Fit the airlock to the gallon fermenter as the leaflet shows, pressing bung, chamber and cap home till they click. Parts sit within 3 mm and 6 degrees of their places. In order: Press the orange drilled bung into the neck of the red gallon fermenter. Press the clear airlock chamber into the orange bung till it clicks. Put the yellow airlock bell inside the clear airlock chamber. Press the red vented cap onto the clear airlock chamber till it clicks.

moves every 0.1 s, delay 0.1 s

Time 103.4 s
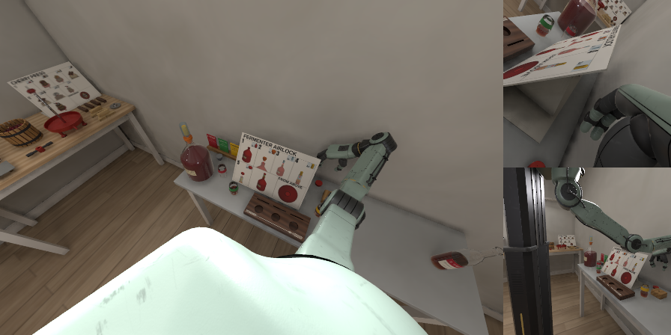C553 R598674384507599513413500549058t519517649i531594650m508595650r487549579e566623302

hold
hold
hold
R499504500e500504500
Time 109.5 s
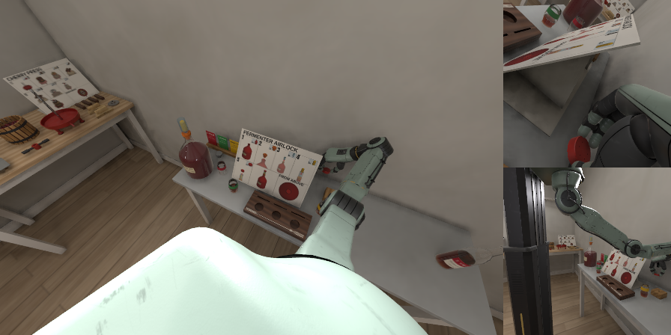C553 R598679384507599513413500549031t519532648i531584650m508580650r487552567e566624302

R500494500e500487500
hold
R500500500
hold
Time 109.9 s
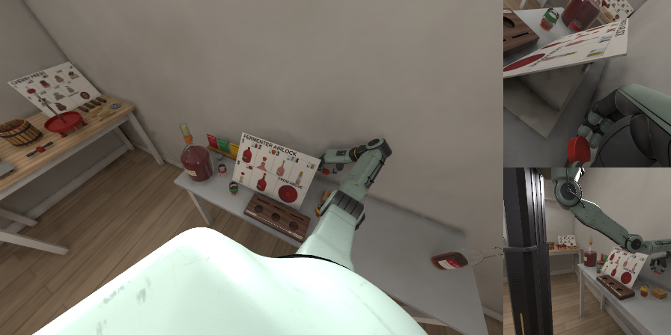C553 R598681384507599513413500549031t519532648i531584650m508580650r487552567e566624302

hold
R497488500
R493476501
R488465502
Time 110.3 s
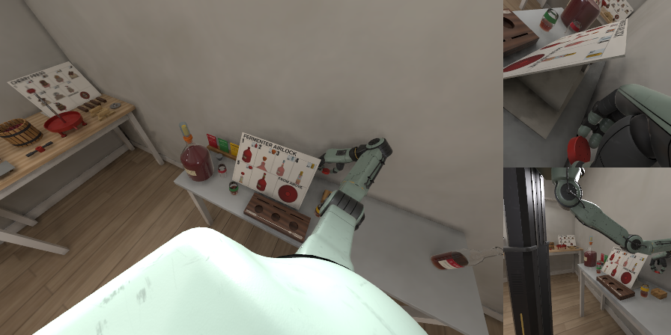C553 R598679384507599513413500549031t519532648i531584650m508580650r487552567e566624302

R484458504t502522494i498487497m500489496
R480454506t503525492i498485496m500488495
R476453508t503528491i498484496m500486494
R472456510
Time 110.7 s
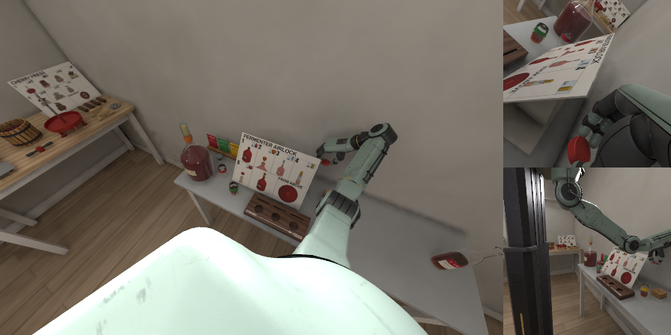C553 R591661386508599514413500549031t519532648i531584650m508580650r487552567e563625303

R468459512
R464464515
R461468517
R457475517
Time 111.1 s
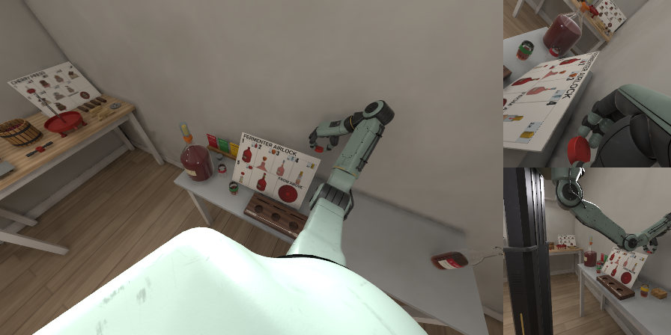C553 R577643391508599514413500549030t519532648i531583650m508580650r487552567e558623309

R454481518t503522494i498488497m500489496
R452486518t503519495i498489497m500490496
R451489517500502500500
R449492516500503500500
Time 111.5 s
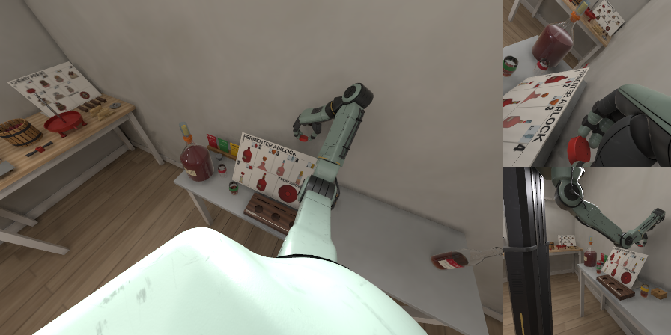C553 R557634399508599513413500549031t519532648i531584650m508580650r487552567e549622316

R449495515501503501500
R449497513501503501500
R448498512500503500500
R447497510500503500500
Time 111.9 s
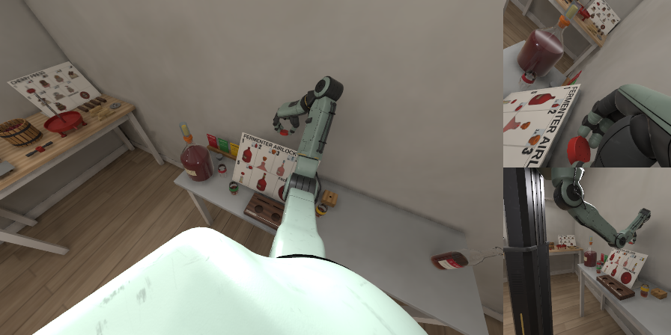C553 R535632405508599513415500553031t519532648i531584650m508580650r487552567e536624319

R447496508501503501500
R448495506501503501500
R448495504500503500500
R447493502500503500500t503521494i498488497
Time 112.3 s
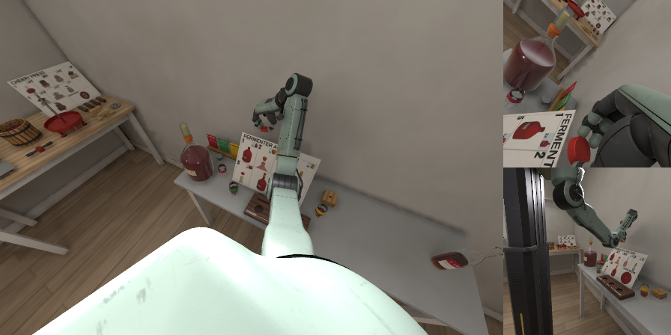C553 R511630409509599513418500557031t519532648i531584650m508580650r487552567e523625321

R447491501500503500500
R447490499501503501500
R448489497501503501500t503524493i498486497m500488495
R449488496500503500500t503521494i498488497m500490496
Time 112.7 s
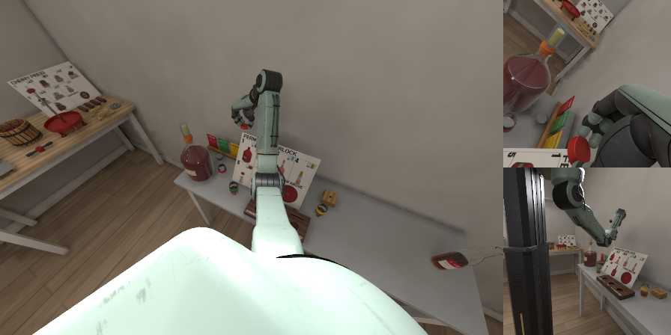C553 R488627409509599512421500561031t519532648i531584650m508580650r487552567e509625323

R448486496500503500500t503524493i497486497m500488495
R448485495500503501500t503522494
R449485494501503501500t503519495i498488497m500490496
R449486494501503500500t503522494i498487497m500489496
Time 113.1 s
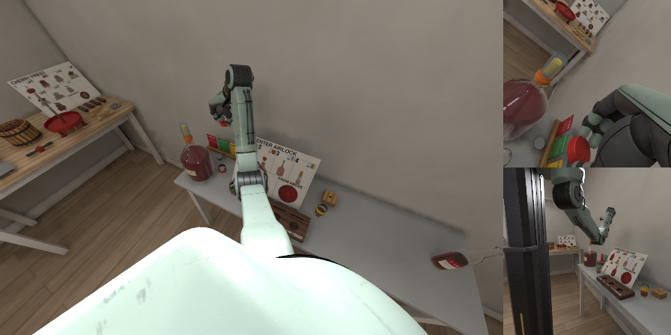C553 R465621407509599512424500565031t519532648i531584650m508580650r487552567e496623323

R449487495500503500500t503519495i498488497m500490496
R448489496500503500500
R448492497500503500500
R449496500t502521494i498487497
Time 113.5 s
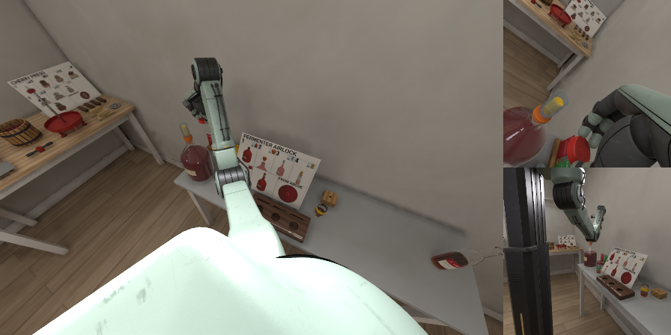C553 R442615405510599511427500569031t520532648i531584650m508580650r487552567e481618323

R453501502501502501500t502524493i498486496m500488495
R465504503501503501500t503527492i498484496m500487495
R477505504t503528491m500486494
R489503503
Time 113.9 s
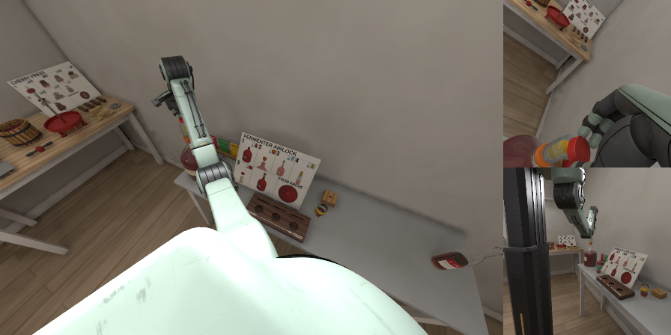C553 R422615406511599511430500571031t519532648i531584650m508580650r487552567e470612321

hold
Rt503525492i498485496m500487495
Rt503519495i498488497m500490496
R500500499501500500500
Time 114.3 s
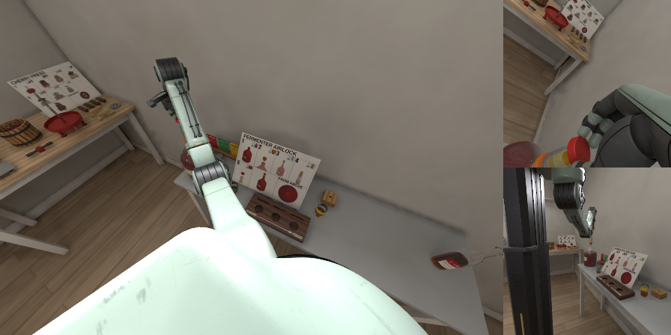C553 R419616407510599511430499572030t519532648i531584650m508580650r487552567e468612321

R500501498504500498500
R500502497508500496500
R499503497511500495500
R499503497512500495500t502521494
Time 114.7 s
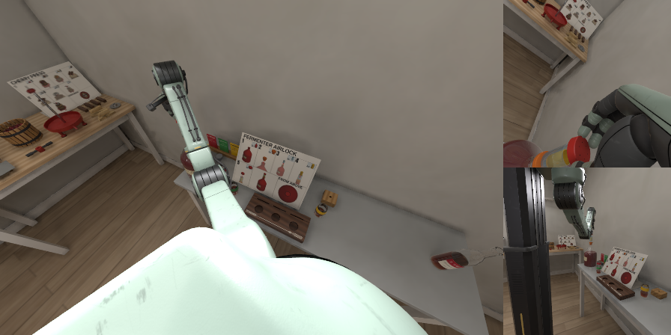C553 R419617406513598517430497571031t520532648i531584650m508580650r487552567e467615319

R500503497511500495500t503524493i498486496m500488495
R500503497509500496500t502521494i498487497m500490496
R500502499505500497500t502519495i498488497
hold
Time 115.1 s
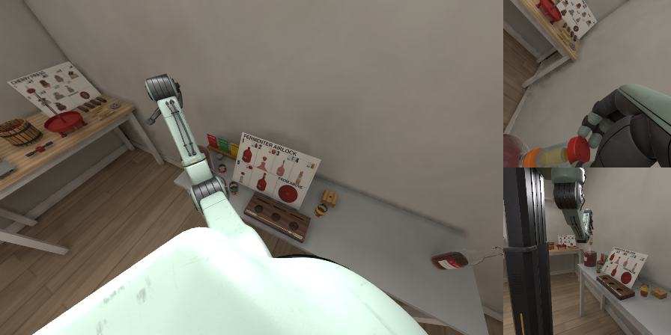C553 R420618406519592533430490570031t519532648i531583650m508580650r487552567e466623313

R500499500
hold
R500500500
R500505500
